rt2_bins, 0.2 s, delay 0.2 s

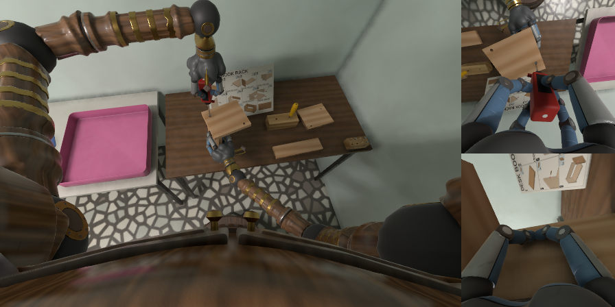R 625 105 202, 89 46 -3, -40 74 -55, 16, tips 0 -19 175, 13 -10 174, -2 16 175, -16 7 174. L 642 106 490, 5 9 -100, -77 64 2, 30, tips 0 23 176, 15 -13 173, -21 -28 177, -34 10 179. Base. Camera 96 2 1081, 42 1 -91, 2 -100 0

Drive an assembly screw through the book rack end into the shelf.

0 128 128 128 128 128 128 254 128 128 128 128 128 128 129 128 127 128 128 128 128 128 128 128 128 128 235 128 128 128 128 128 128 128 128 128 128 128 128 128 128 128
